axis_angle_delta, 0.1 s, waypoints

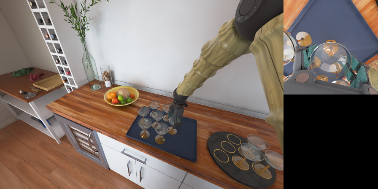R 710 55 108, 0 1 -100, -86 -52 -1, 88. Base. Camera 131 37 695, 75 35 -56, 42 -91 0

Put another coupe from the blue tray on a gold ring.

position: 0.0 -0.9 1.7; rotation: -0.79 -0.58 0.20 0.1; gripper: 7.9
base: 0.0 0.0 0.0
